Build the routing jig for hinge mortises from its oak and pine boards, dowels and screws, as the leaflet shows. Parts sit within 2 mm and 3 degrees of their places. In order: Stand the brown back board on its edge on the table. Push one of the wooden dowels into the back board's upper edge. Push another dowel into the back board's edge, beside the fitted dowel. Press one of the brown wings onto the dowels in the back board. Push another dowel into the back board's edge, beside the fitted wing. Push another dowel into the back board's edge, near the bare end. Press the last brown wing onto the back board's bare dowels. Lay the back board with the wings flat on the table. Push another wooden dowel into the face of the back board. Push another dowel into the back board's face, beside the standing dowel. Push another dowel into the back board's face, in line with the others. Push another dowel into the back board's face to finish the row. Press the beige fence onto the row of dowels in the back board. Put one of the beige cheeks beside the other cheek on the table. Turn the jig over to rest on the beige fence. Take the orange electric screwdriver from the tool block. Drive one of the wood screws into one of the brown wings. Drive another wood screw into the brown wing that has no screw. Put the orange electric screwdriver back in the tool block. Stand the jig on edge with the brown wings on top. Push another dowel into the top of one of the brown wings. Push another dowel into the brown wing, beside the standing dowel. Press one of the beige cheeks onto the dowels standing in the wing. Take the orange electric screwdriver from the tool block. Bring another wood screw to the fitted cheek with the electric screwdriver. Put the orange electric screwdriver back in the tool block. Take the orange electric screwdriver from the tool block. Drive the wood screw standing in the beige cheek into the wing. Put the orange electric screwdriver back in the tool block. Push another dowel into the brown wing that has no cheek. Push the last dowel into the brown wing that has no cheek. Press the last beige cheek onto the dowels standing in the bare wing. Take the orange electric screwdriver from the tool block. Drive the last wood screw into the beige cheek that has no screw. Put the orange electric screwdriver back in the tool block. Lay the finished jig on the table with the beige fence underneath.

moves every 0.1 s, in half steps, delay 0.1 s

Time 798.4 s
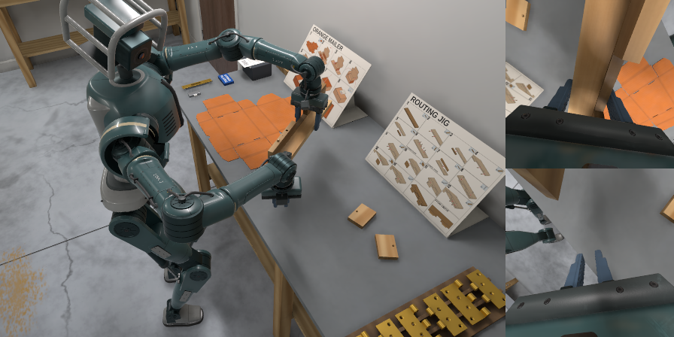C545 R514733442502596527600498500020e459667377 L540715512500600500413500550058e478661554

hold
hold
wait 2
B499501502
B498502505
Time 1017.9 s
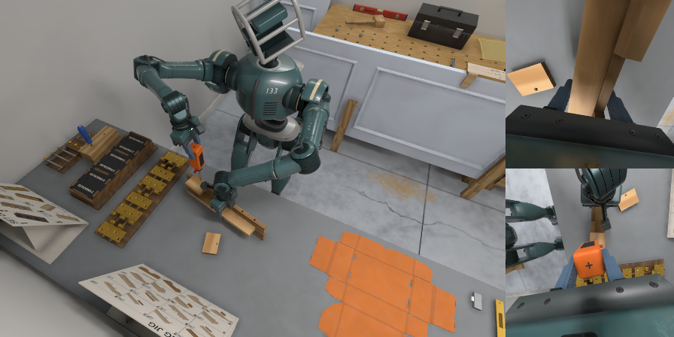C553 R454691410519598492461500408042e405650477 L478755383499600497561503579058e547669387

hold
R498508499
R498508499
R498510499
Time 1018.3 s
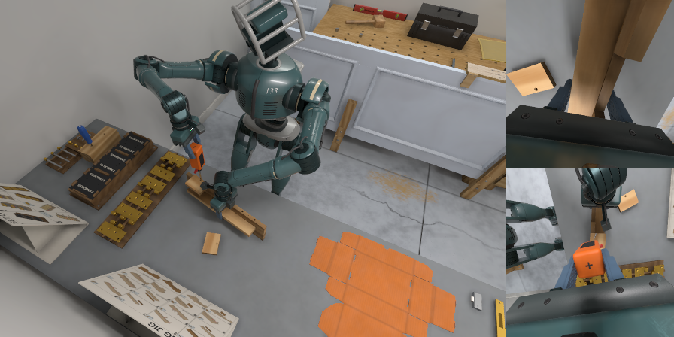C553 R454691410519598491461499408042e404650477 L478755383499600497561503579058e547669387

hold
hold
R497512501
R497514501
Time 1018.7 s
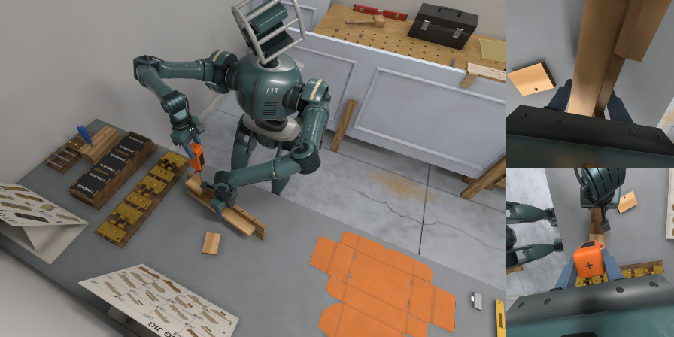C553 R454691410519598490461498408042e404650477 L478755383498600497561503579058e547669387

hold
hold
R497516501
hold
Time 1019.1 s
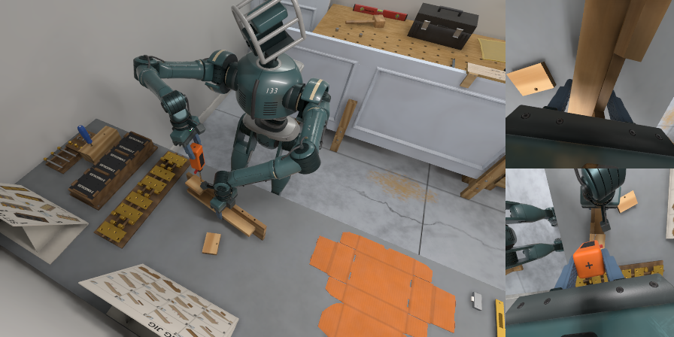C553 R454691410519598490461499408042e404650477 L478755383498600497561503579058e547669387

R497518501
hold
R497520501
hold
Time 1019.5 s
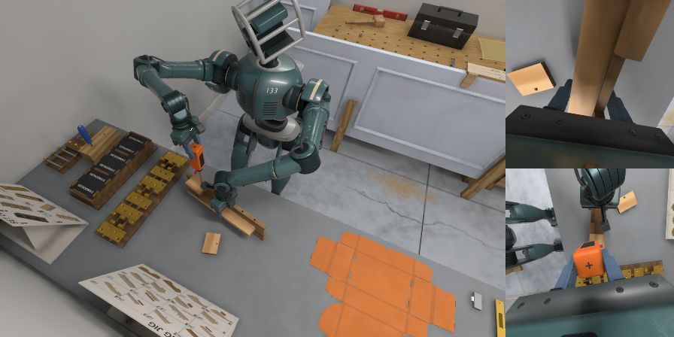C553 R454691410519598490461498408042e404650477 L478755383498600497561503579058e547669387

R497522501
hold
hold
R497524501
